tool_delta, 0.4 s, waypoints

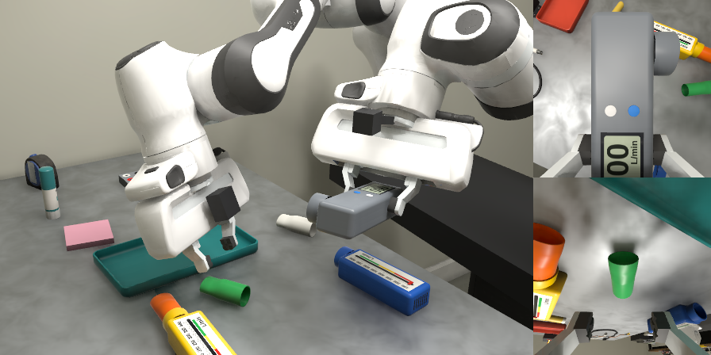R -71 386 685, 33 93 -17, 46 0 89, 52. L 132 290 643, -33 81 -49, -83 0 56, 46. Camera 462, 0 38 93, 100 0 0

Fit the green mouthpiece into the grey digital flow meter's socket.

R516501555500500501500 L501500499500500500490
